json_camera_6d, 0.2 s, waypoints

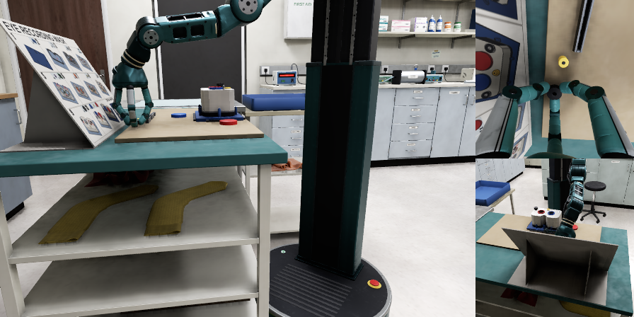R -293 -107 898, 1 97 25, 96 6 -27, 19, tips 0 -18 151, 15 9 151, -15 9 151. Base. Camera 1014, -1 -97 -26
{"arm": {"position": [-0.293, -0.107, 0.898], "rotation": [0.276, -0.247, 0.929, 0.961, 0.057, -0.271], "gripper": 0.019, "thumb": [0.000, -0.018, 0.151], "index": [0.015, 0.009, 0.151], "middle": [-0.015, 0.009, 0.151]}, "base": [0.000, 0.000, 0.000]}

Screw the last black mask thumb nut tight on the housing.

{"arm": {"position": [-0.291, -0.112, 0.898], "rotation": [0.276, -0.248, 0.929, 0.961, 0.057, -0.271], "gripper": 0.004, "thumb": [0.000, -0.009, 0.147], "index": [0.002, 0.001, 0.144], "middle": [-0.003, 0.002, 0.145]}, "base": [0.000, 0.000, 0.000]}
